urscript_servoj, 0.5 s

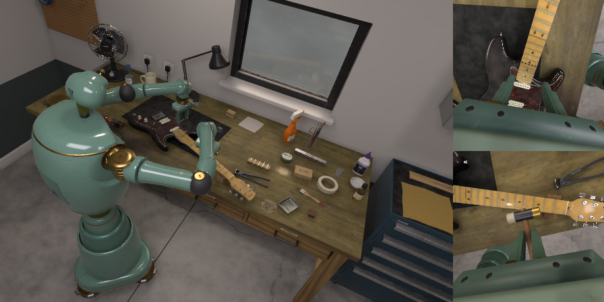R joints 104 69 -94 114 116 -97 60, 469 -328 178, 24 5 -97, 26 -96 2, 12. L joints 92 -8 -68 44 117 -128 5, 567 -27 180, 0 -1 -100, -100 1 0, 54. Torso joints 364. Base. Camera -340 -985 1225, 60 41 -69, 65 -75 12
servoj([1.8229, 1.1996, -1.6353, 1.9857, 2.0310, -1.6957, 1.0417]) # right
rq_move(227) # right
servoj([1.6042, -0.1411, -1.1862, 0.7707, 2.0417, -2.2367, 0.0818]) # left
rq_move(130) # left
set_torso([0.364])
set_base([0.000, 0.000, 0.0000])

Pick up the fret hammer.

servoj([1.8216, 1.2008, -1.6350, 1.9815, 2.0314, -1.6946, 1.0361]) # right
rq_move(254) # right
servoj([1.6053, -0.1482, -1.1855, 0.7584, 2.0369, -2.2334, 0.0749]) # left
rq_move(137) # left
set_base([0.006, 0.042, -0.0959])
